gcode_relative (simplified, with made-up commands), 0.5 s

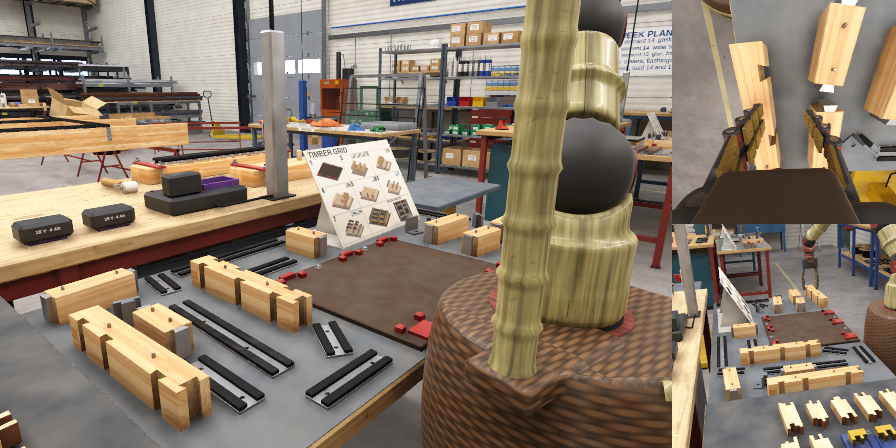R 450 -574 111, 0 0 -100, 97 23 0, 62. Base. Camera -278 592 436, 78 -56 -27, -58 -82 0

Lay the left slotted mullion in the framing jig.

G91 G1 X-32.3 Y-48.1 Z-5.4 A-14.3 B-3.5 C3.2 S67.9
